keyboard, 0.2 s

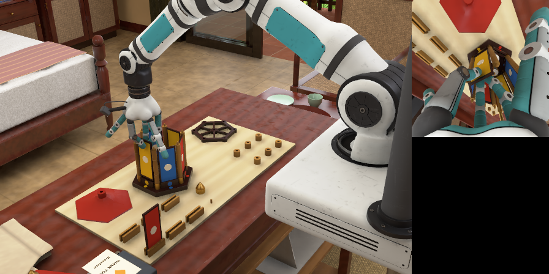R -201 702 1245, 0 100 -1, 60 1 80, 5, tips 0 -9 147, 109 -36 133, 7 9 147, -7 9 148, -109 -36 133. Base. Camera 875, -2 49 87, 100 4 0

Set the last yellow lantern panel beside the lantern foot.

> f1 w1 l1 x5
